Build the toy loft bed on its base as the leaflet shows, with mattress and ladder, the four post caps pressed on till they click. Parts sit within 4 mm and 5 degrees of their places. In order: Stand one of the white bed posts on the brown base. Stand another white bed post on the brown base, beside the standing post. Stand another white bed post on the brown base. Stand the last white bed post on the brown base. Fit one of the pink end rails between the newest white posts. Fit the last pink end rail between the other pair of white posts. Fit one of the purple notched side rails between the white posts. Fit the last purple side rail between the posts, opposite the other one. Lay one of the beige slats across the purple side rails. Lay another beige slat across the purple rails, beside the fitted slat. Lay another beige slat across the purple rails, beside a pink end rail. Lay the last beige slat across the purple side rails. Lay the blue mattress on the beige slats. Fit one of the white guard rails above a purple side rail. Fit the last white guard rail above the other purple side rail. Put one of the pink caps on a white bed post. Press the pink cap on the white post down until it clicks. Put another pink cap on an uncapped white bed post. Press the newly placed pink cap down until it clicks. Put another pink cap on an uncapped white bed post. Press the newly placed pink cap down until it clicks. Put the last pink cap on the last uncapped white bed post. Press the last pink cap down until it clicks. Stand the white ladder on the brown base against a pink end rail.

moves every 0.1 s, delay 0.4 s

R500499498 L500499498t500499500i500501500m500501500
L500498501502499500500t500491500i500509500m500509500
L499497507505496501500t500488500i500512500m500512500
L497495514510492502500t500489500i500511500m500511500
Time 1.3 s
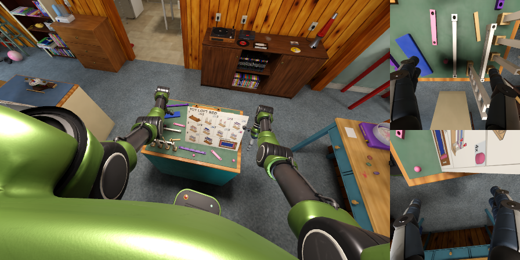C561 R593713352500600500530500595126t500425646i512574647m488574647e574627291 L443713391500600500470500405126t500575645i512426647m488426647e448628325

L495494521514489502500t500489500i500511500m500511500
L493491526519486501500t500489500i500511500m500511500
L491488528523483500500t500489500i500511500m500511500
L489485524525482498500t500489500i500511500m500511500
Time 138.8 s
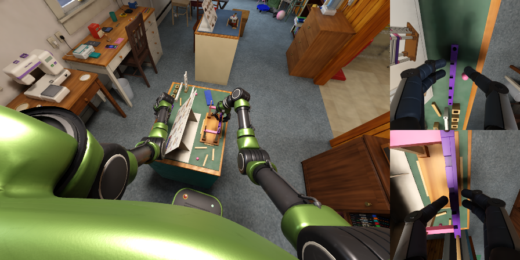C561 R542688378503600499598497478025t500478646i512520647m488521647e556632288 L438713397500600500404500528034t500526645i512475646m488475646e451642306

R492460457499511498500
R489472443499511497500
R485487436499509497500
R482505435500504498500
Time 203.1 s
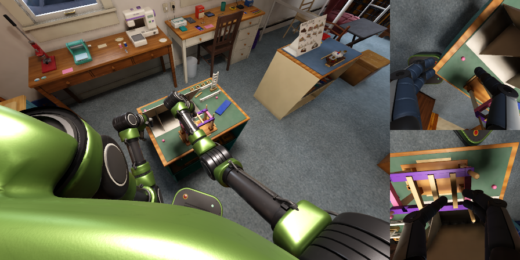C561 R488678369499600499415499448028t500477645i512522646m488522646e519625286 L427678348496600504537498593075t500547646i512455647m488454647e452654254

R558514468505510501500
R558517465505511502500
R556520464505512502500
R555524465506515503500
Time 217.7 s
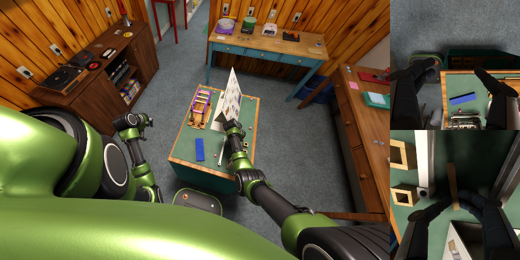C561 R569726353500600500400500503009t500488643i512513645m488514645e554644271 L427678349496600504537498593075t500547646i512455647m488454647e452654255

R501476499
R501480498500500501500i500496499
R501488498t500505498
Ri500495499
hold
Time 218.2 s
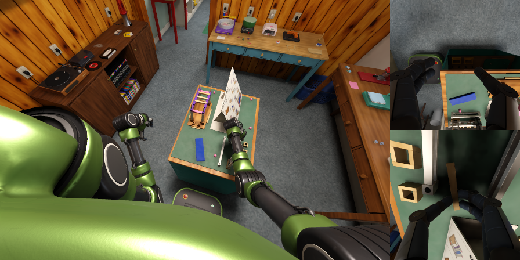C561 R569721353500600501400500503008t500488643i512513645m488514645e554645269 L427678349495600504537498593075t500547646i512455647m488454647e452654254

Rm500496499
hold
hold
hold
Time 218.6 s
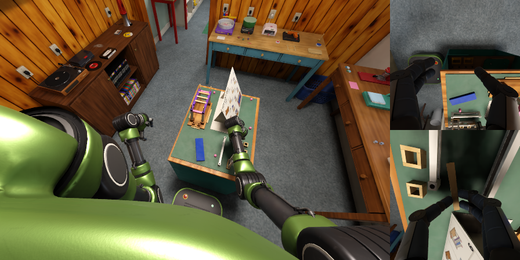C561 R570718353500600501400500503008t500488643i512513645m488514645e554645268 L427678349495600504537498593075t500547646i512455647m488454647e452654255

R497490499
R493482500501500501500
R482478502502499502500
R470480503503499503500
R456487504501501502500
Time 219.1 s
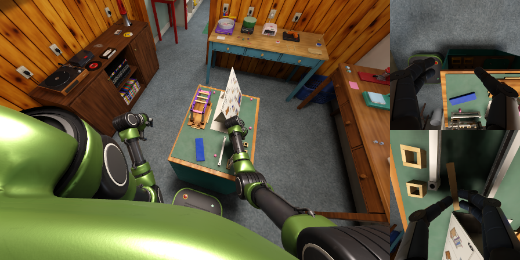C561 R570718353500600500400500503008t500488643i512513646m488514645e554645268 L427678349495600504537498593075t500547646i512455647m488454647e452654255

R447494505499504500500
R444503506496508498500
R446511508494511497500
R452520510496511499500
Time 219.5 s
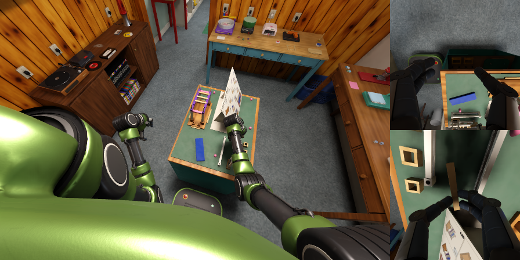C561 R564712354498600502400498502008t500488643i512513646m488514645e552646267 L427678349495600504537498593075t500547646i512455647m488454647e452654254

R460526512498509502500
R473527509500506503500
R484524505501503503500
R494516501
